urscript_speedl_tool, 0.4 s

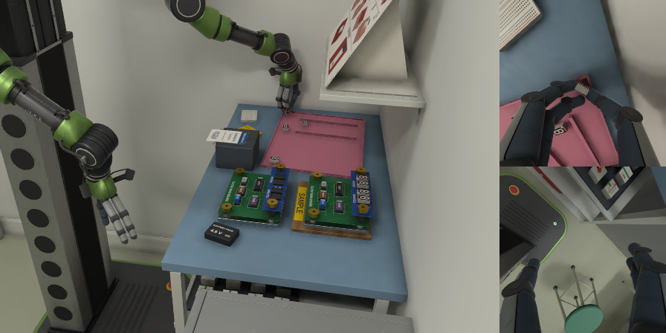R -315 721 918, 23 96 -17, 60 -28 -75, 126, tips 0 -75 146, 12 74 147, -12 74 147. L 148 671 1555, 0 100 0, 64 0 77, 5, tips 0 13 144, 12 -17 147, -12 -3 144. Base. Camera 1503, 1 51 86, 100 -2 0

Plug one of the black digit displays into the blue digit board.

speedl(in_tool([0.000, 0.000, 0.000, 0.00, 0.00, 0.00]), a=5) # right
rq_move(0) # right
set_thumb([0.000, 0.000, 0.000]) # right
set_index([0.000, 0.000, 0.000]) # right
set_middle([0.000, 0.000, 0.000]) # right
speedl(in_tool([-0.001, 0.000, -0.007, 0.00, 0.00, 0.00]), a=5) # left
rq_move(255) # left
set_thumb([0.000, -0.002, -0.001]) # left
set_index([0.000, 0.004, -0.002]) # left
set_middle([0.000, 0.000, 0.000]) # left
set_base([0.000, 0.000, 0.000])
